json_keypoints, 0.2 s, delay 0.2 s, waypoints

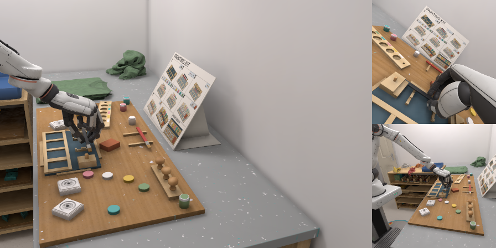R 592 353 859, 12 3 -99, 96 24 12, 8, tips 22 52 176, 33 81 177, 9 81 177, -14 60 79, -31 60 72. Base. Camera 755 -821 1416, 14 91 -40, 99 -14 4
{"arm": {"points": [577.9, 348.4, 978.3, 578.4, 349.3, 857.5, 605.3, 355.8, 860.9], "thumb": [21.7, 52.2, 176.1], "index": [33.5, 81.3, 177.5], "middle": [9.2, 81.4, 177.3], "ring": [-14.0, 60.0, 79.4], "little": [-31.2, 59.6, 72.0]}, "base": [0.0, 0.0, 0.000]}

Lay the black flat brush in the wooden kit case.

{"arm": {"points": [577.8, 348.8, 970.3, 582.2, 350.6, 850.0, 601.5, 355.3, 852.4], "thumb": [22.5, 60.3, 173.8], "index": [33.1, 77.0, 176.9], "middle": [8.9, 77.7, 175.7], "ring": [-14.2, 60.4, 79.2], "little": [-30.7, 59.6, 71.8]}}
